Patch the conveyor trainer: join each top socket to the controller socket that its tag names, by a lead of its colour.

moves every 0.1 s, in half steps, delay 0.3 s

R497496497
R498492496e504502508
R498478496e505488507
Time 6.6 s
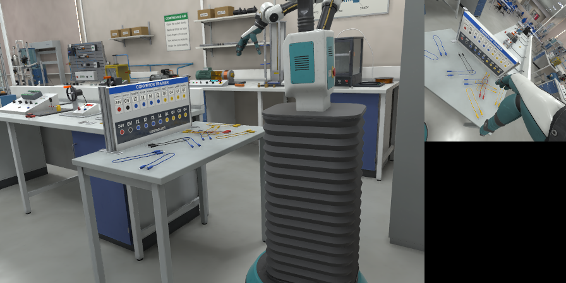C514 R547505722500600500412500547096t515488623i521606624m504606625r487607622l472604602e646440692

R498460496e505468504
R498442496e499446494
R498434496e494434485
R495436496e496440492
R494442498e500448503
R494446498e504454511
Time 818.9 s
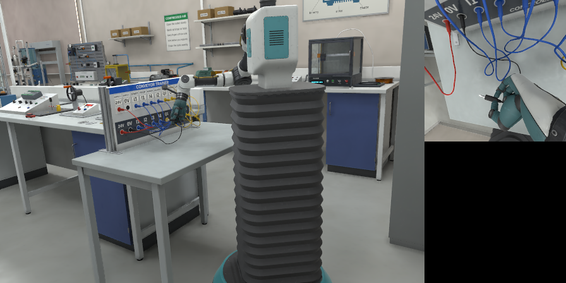C514 R445584697496538408468587537001t518535605i519557607m506545563r490543556l478542551e538534726

R455480474522536505500
R461476471526534506500t501506498i501494498
R468474479526534506500t501505498i501495498
R472470490526536506500t501506498i501494498
R474472500525538504500t501507497i501493497
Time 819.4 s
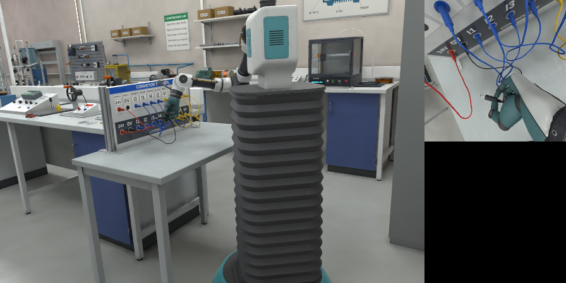C514 R431580694467549419482581556001t518535605i519557607m506545563r490543556l478542551e535543718

R473472504522538502500t501509496i502491496
R475474506520540501500t501510495i502490495
R475474503517540498500t501512494i502489493
R477478500515540497500t501511495i500490494
R477482494513540493500t501512494i500489493
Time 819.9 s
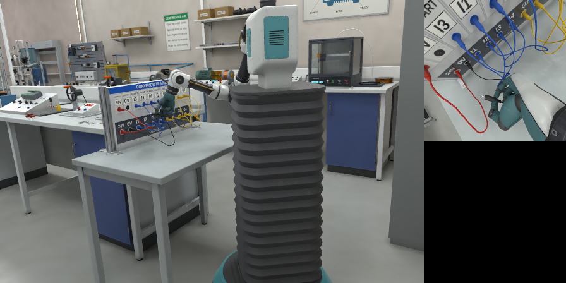C514 R424574694444561443499568573001t518535606i520556608m506545563r490543556l478542551e529554701

R478488490513540487500t502513493i501488493
R476490486514538483500t501512494i502489493
R474492484515536479500t501510495i502490494
R468490495519530477500t501509496i502491495
R461484507524526473500t501508496i502492495
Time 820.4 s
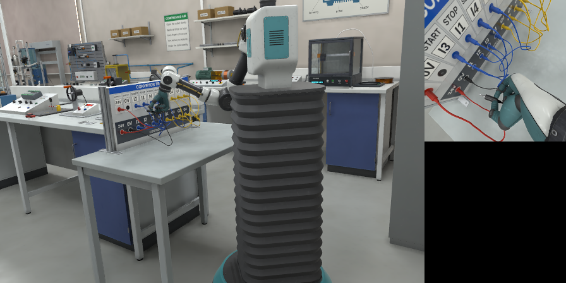C514 R418571695434569471528559576000t517536606i518556608m506545563r490543556l478542551e517557681

R452480521525518472500t501506498i501494497
R446478526527510470500t501506497
R447486524521502474500
R455494518516496480500t501507496i502493496
R475500508t500506497i501494497
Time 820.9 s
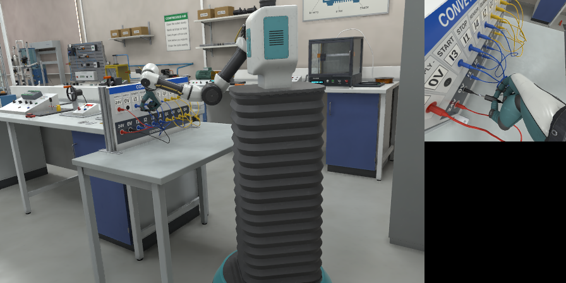C514 R409569697447585497554537576000t517535606i519556608m506545563r490543556l478542551e497548666

R490498502504498495500
R501496498
Rt501506497
hold
hold
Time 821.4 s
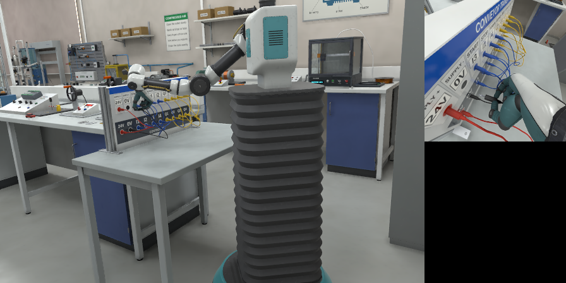C514 R401568700458590505557522579000t517535606i518556608m506545563r490543556l478542551e485536663

hold
R504498498
hold
hold
hold
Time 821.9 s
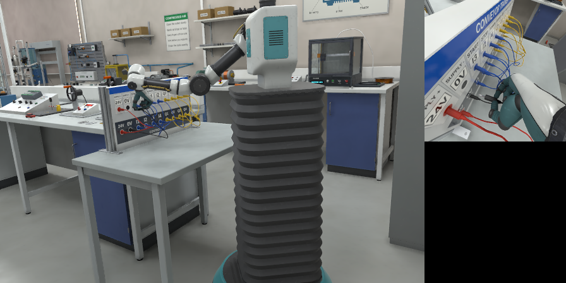C514 R401568700458590505557522579000t518535606i518556608m506545563r490543556l478542551e485536663

hold
hold
R497492510503502505500
R488488521505504509500
R479490526
R474492523502502504500
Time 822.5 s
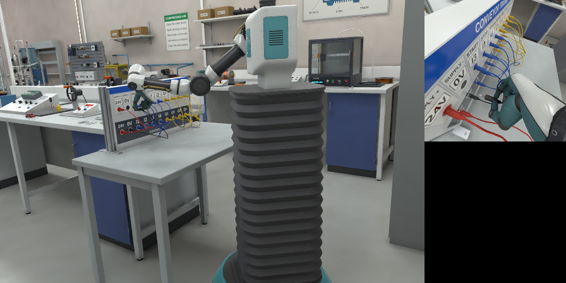C514 R401569700457590505557522579000t518535606i518556608m506545563r490543556l478542551e485536663

R475496518
R480496515
hold
R499494502
hold
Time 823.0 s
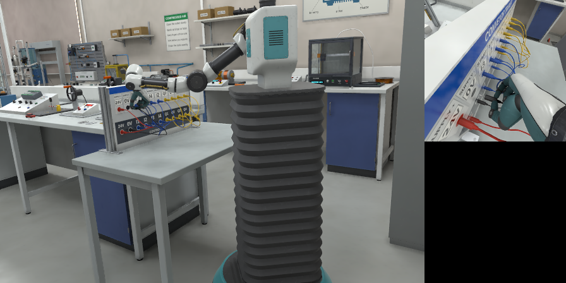C514 R396568706454588508558523578000t518535606i518556608m506545563r490543556l478542551e482532665

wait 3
R500496500
R496496502
R492496504
R492496504
R495496503
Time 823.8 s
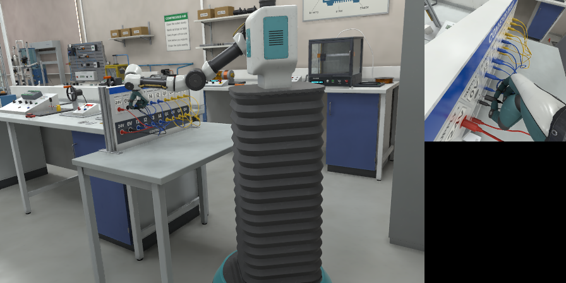C514 R395568707454588508557523579000t518535606i518556608m506545563r490543556l478542551e480530666

hold
hold
R504496498
hold
hold
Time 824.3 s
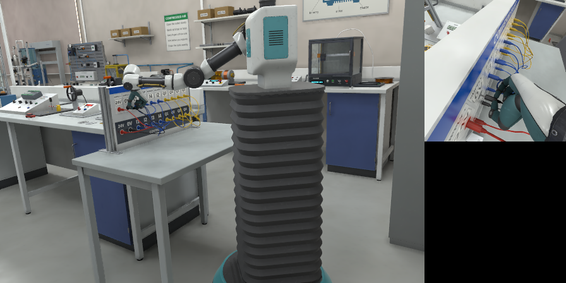C514 R393568708454588508557523579000t518535606i518556608m506545563r490543556l478542551e479527666

hold
R501496498
hold
R497494500
R496494502
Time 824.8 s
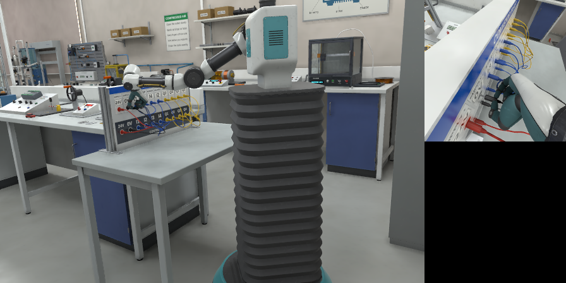C514 R393568708454588508557523579000t518535606i518556608m506545563r490543556l478542551e479527666

R495494503
R495496503t501508497i502493496
R493496505t501509496i502491495
R493496505t502510495i502490494
R495496503t502511494i502489493
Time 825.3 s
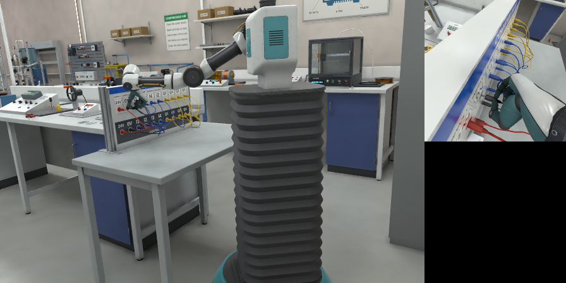C514 R392568708454588508557523579000t517535606i518556608m506545563r490543556l478542551e478526666

Rt502512494i502488493
Rt502513493i500487492
hold
Rt504512494
R501496498
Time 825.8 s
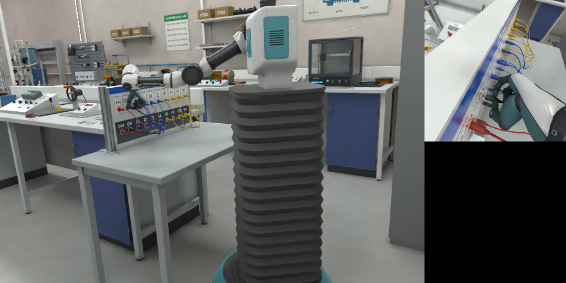C514 R391568709454588508558523578000t516536606i524557609m506545563r490543556l478542551e477524667

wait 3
Rt503512494
R500494500t502507497i498492494m500499504r500499502l500499501
Rt502500499i496501497m500498507r500498506l501498505
Rt502496501i496505499m500497509r500498509
Rt502496501m500499509
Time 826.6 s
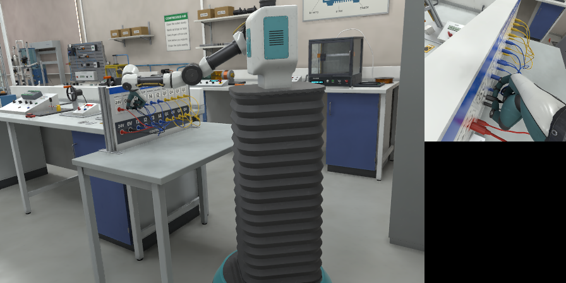C514 R391568709454588508558523578000t516536606i522557609m506545563r490543556l478542551e477524667

Rt501496501i498504500m500501508l500500502
Rr500500502l500500502
R505494497t500499500m500502504
R507496495m500502502l500500502
R509498492t500501500i500498498
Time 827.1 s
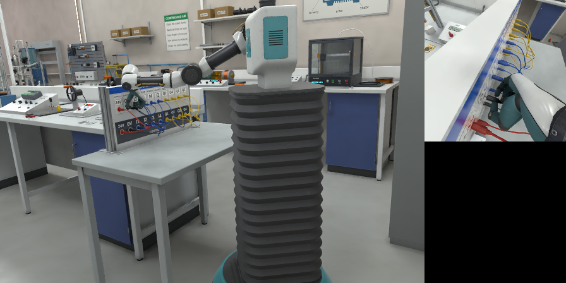C514 R391568709454588508557523579005t518532606i518563609m506542574r490540565l478540556e477524667

R512500489i500497498
R513500487502498501500i500496498m499502500
R513500487i500496498
Ri500495498
R504498495
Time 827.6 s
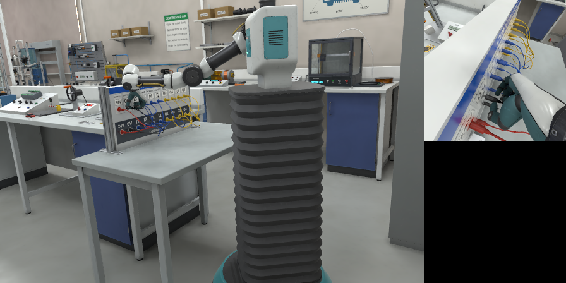C514 R392568709454588508557523579007t518532606i517565608m507543576r490540566l478540559e478526666

Ri500495499m500501501
Ri500495499m500501501
Rt500502500i500498500l501499501
Rt500503500i499500500m500500501
R504494495t500503500i500501500m500500501
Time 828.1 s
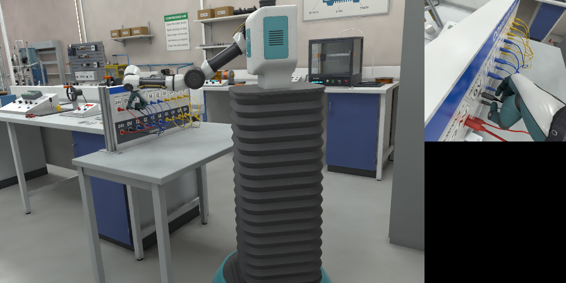C514 R393569707453588508557523579006t518533606i518563608m506544574r490540566l478540559e479528666

Rt500503500
Rm499500500
Rm500500499
Rt500497499i500498499
R500494500t500502497i500493497m500500498r500500498l500501498
R496494502t500501500i500495500m499500500r501500500l500501500
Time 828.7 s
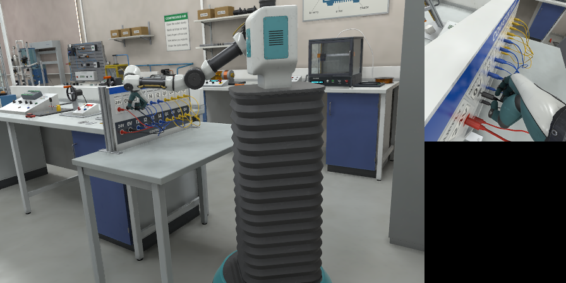C514 R393568707453588508557523579002t518537606i518564608m506543575r490540566l479539560e479528666

R495494503i500500501m500501501
R492494504i500502501m500501502r500500501l500500501
R491494505t500500499i500496498m500501500r500500499
R491494505t500501498m500500498r499500498l500500498
R492496504i501493497m500500497r500500497
R493494502t501502499m500500497r500500497l501500497
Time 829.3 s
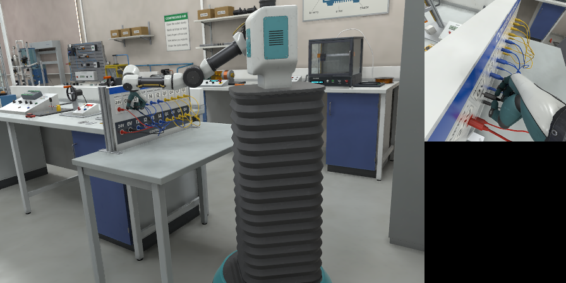C514 R391568708453588508557523579001t518537606i518563608m507543574r490540566l479540560e478526666

R496494502t501503499i501495498m500500497r500500497
Rt501504499i501495498m500500497r500500497l501501498
Rt501505498i501494497r500500497l500500498
Ri501493497m499500498r500501498l500500498
Rt501506497m499501498l500500498
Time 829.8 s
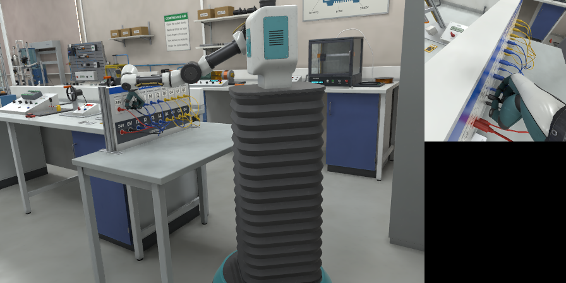C514 R389568709453588508557523579000t518537605i519559607m507543569r490540562l479540556e476522666

R501496498t501507497i501492496
Rt501508497i501491496r500501499l500501499
Rt501508496m500500499
Rt501509495i501490495
Ri502490495m500500499
Rt501505497i501494496m500499501r500500502l500500501
R501496496t500499500i500499499m499499505r499500504l501499504
Rt500495501i499503500m499499508r500499503l500500504
Rt500494502r500500502
Rm500501506r500500502l500500502
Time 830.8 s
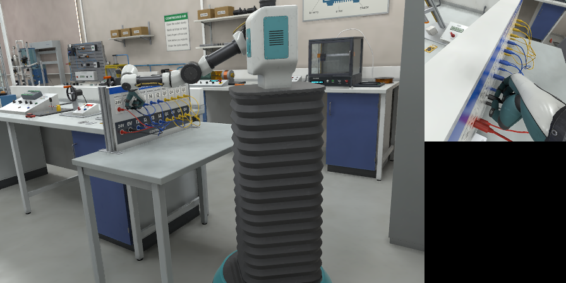C514 R389568709453588508557523579000t517538605i518559607m507544566r490541559l478541553e476522666

Rt500498501i500500501r500500502
Ri500499500m500502503r500500502
R508496496r500500502l500499501
R513498493i500497499m499502502
R519502489r500499501
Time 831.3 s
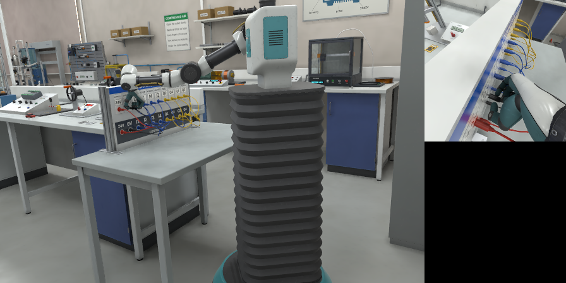C514 R389568709453588508557523579006t517532607i518564608m507543574r490541564l478540558e476522666

R522504489i500496498r500499501
R522502489i500495498l501500501
hold
Ri500495499
Ri501494498m500502501
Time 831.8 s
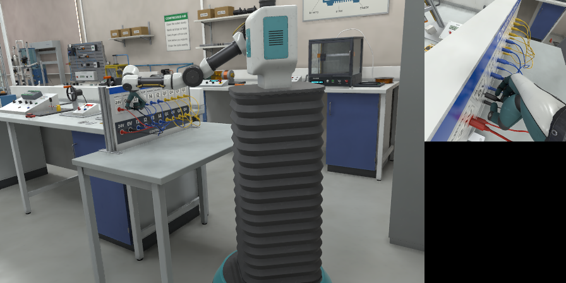C514 R392568707453588508557523579007t517532607i518564609m506543575r490540566l478539559e478526666

hold
Ri501494498
Ri500494498
hold
R504494498m499502502
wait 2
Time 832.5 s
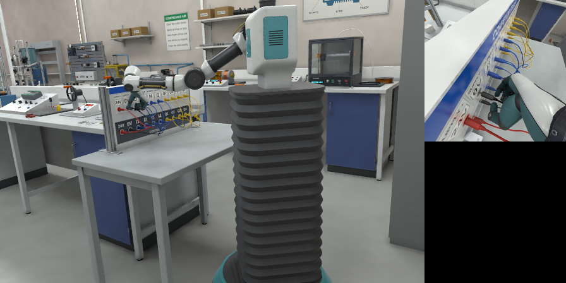C514 R393569707453588508557523579005t517532607i518561608m506543574r490540566l479539560e480529666

hold
R503496497t500505500i500498500m500501501
R500496497i500500501
Rm500500501
hold
Rt500501500
R501494498
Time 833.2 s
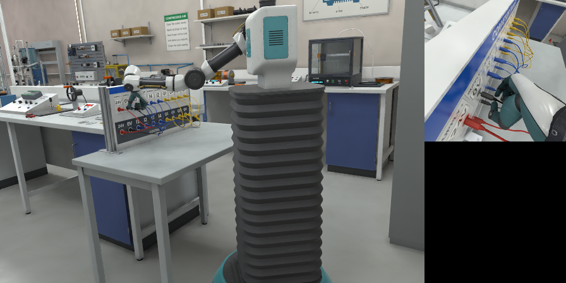C514 R393569707453588508557523579002t517535607i518562608m506543574r490540566l479539560e480529666

R500494500t500499498i500497498m500500499l500500499
R497494500t501504496i501491496m500500498r500501498l500500498
R495496503t502510493i502486493m500500497r500500497l500500497
R492494504t502514492i503485492m500500497r500500497
R489492507t502511494i503487493m500500497r500500497l501500497
R487492510t502513493i503486493m500500497r500500497
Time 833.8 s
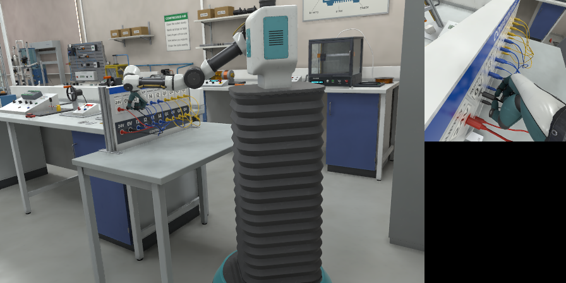C514 R392568707453588508557523579000t517537605i518560607m507543573r490540566l479539559e479527666

R484494510m500500497r500500497l501501498
R484494510t503514492m499500497r500500497l500500498
R487496507t503515491i503486492m499500497l500500498
R489496504500498500500m499500497r500501497l500500498
hold
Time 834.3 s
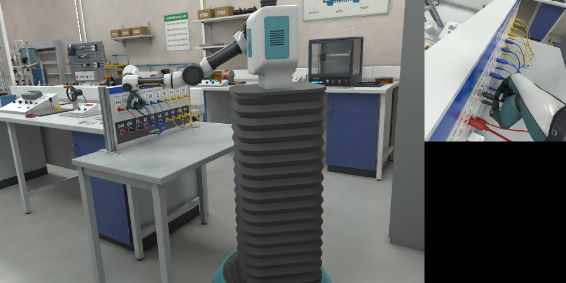C514 R391568708453588508557523579000t517538605i519557606m507543569r490540561l479540555e477524666

Rm500500497l500501498
hold
R492496504m500501498r499501499
R494496501
R498498499
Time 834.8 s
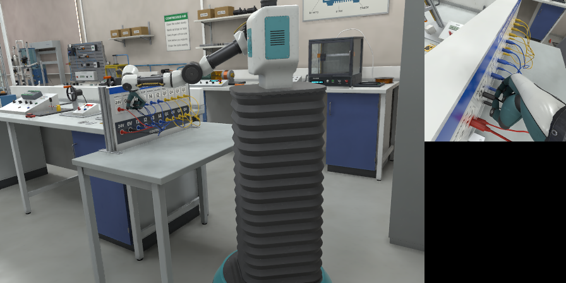C514 R391568708454588508557522579000t517539605i519557606m506543565r491541557l479540552e476523666

R504498495i503485492m500501499r500501499l500501500
R505498494
R504498495
hold
hold
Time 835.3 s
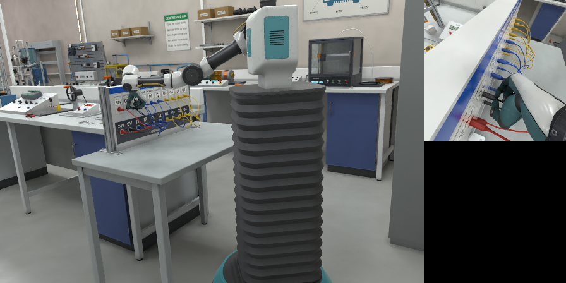C514 R391568708453588508557523579000t517539605i519557606m507544563r490542557l478541551e477525666

R503498497t502513492i503487493m500500501r500501500
R501498498t501505497i501495497m500499505r500498502l501499503
Rt500494500i500505500m499500508r500498505l501497505
R501494498t500491502i499508502m499500508r500498509l500498504
R504490498t500490503i499508502m500500508l500499503
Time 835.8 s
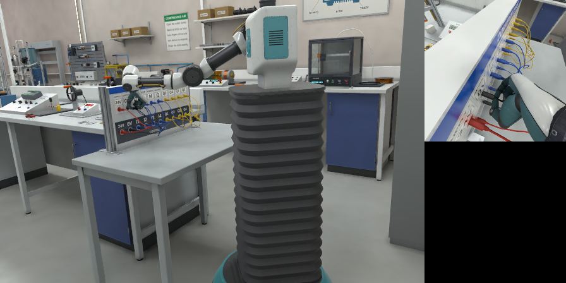C514 R391569708454588508557523579000t518540605i519556606m507545562r490542556l478542551e478525666

R507484498t500494501i499506501m500500508l500500502
R511478499i499504500m500500507r500500502
R517470495t500500499i499502500l500500502
R524458483502496501500i499500500
R534448468503490500500l500500502
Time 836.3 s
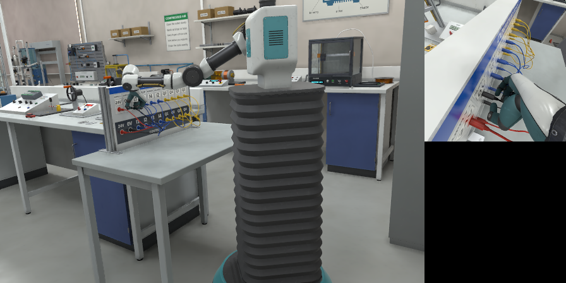C514 R391568708454588508556523579009t518530607i518564608m506544574r490540565l478539557e478526666

R547434451503484493500i500498500m500500499
R554424443505480484500i500497500l501500501
R541422436507476475500m500500498
R521430435509472473500m500500498
R499452435506474474500m500500498
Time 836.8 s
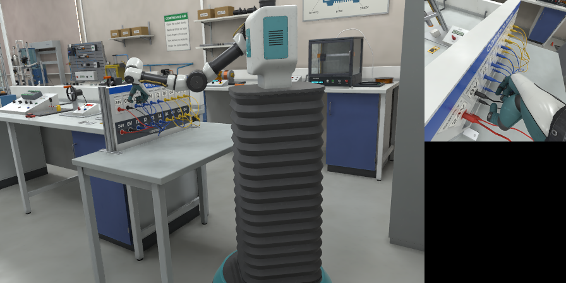C514 R397558703454589506552521583010t518530606i517566608m506544578r490540566l478539559e482533664

R482476437501484480500
R464490440494502495500
R454492442488518511500
R458486450488528518500
R467480455489530520500
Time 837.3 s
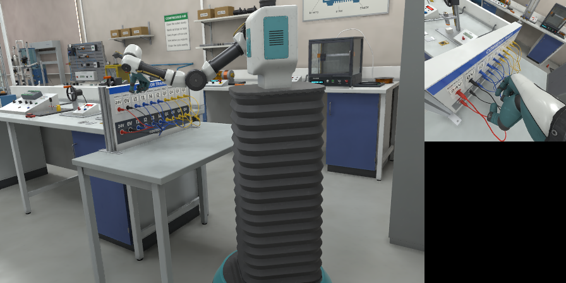C514 R402545688471596503538509592008t518530606i518564608m506544575r490540566l479539560e480529655

R480476464495526516500
R488478470498520512500
R497484482499512507500
hold
hold
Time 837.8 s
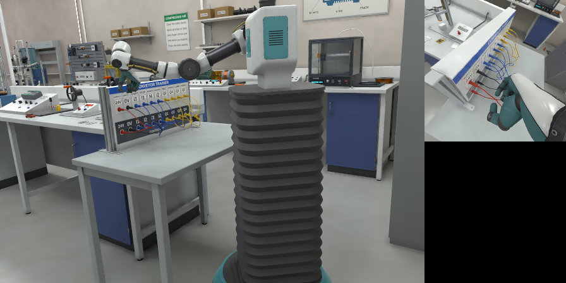C514 R393543678462592502552520583008t518530606i518564608m506544575r490540566l479539560e474517649

hold
hold
hold
hold
hold
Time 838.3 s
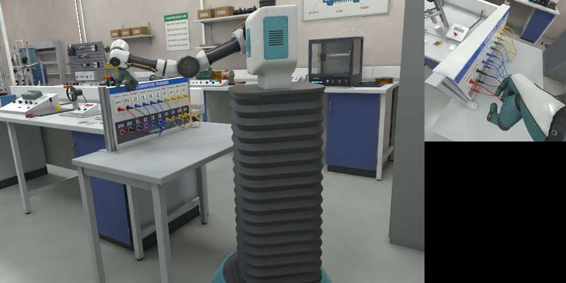C514 R391541675458591504557523579008t518530606i518564608m506544575r490540566l479539560e473515648

hold
hold
hold
hold
hold
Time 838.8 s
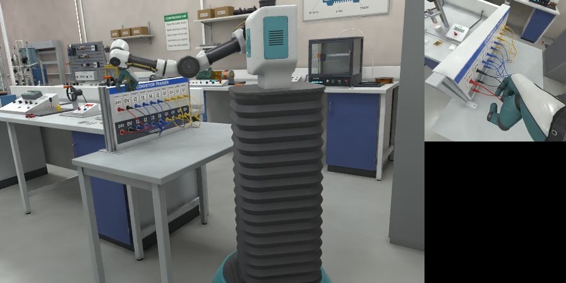C514 R391541675458591504557522579008t518530606i518564608m506544575r490540566l479539560e473515648

hold
hold
hold
hold
hold
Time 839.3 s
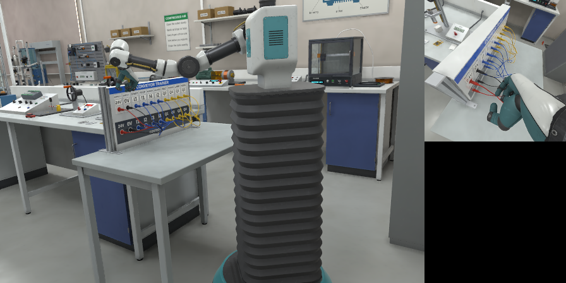C514 R391541675458591504557522579008t518530606i518564608m506544575r490540566l479539560e473515648

hold
hold
hold
hold
hold
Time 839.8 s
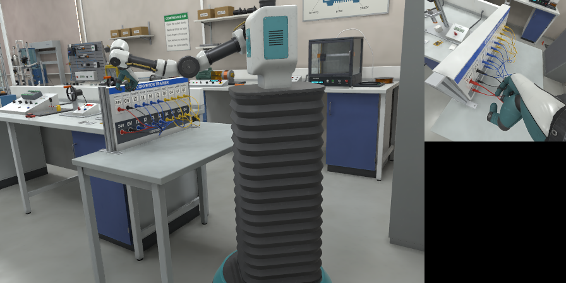C514 R391541675458591504557522579008t518530606i518564608m506544575r490540566l479539560e473515648

hold
hold
hold
hold
hold
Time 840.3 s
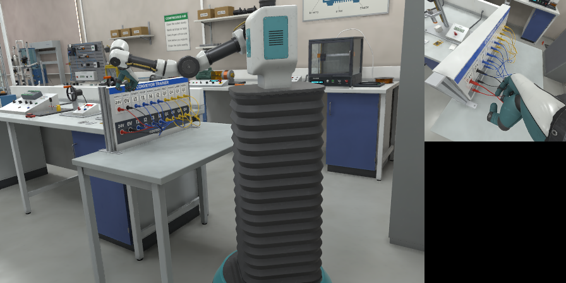C514 R391541675458591504557522579008t518530606i518564608m506544575r490540566l479539560e473515648

done
